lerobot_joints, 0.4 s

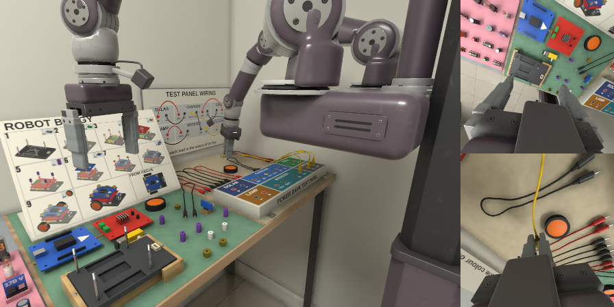R joints -2 71 11 63 3 28 110, 584 -166 67, 12 3 -99, -93 35 -10, 11. L joints 41 12 38 105 0 25 -24, 309 401 233, 1 0 -100, 30 -95 0, 94. Torso joints 830. Base. Camera -158 550 358, 68 -68 -27, -70 -71 1
{"right_j1.pos": -1.9, "right_j2.pos": 71.3, "right_j3.pos": 10.7, "right_j4.pos": 63.3, "right_j5.pos": 2.8, "right_j6.pos": 27.6, "right_j7.pos": 109.8, "right_grip.pos": 12, "left_j1.pos": 40.7, "left_j2.pos": 11.6, "left_j3.pos": 37.8, "left_j4.pos": 104.9, "left_j5.pos": 0.4, "left_j6.pos": 25.3, "left_j7.pos": -23.5, "left_grip.pos": 100, "t1.pos": 830.4, "forward.pos": 0.0, "left.pos": 0.0, "turn_left.pos": 0.0}

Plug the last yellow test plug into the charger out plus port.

{"right_j1.pos": -1.4, "right_j2.pos": 61.9, "right_j3.pos": 17.5, "right_j4.pos": 75.0, "right_j5.pos": 2.3, "right_j6.pos": 17.6, "right_j7.pos": 75.8, "right_grip.pos": 9, "left_j1.pos": 40.7, "left_j2.pos": 11.6, "left_j3.pos": 37.8, "left_j4.pos": 104.9, "left_j5.pos": 0.4, "left_j6.pos": 25.3, "left_j7.pos": -23.5, "left_grip.pos": 100, "t1.pos": 830.4, "forward.pos": 0.0, "left.pos": 0.0, "turn_left.pos": 0.0}
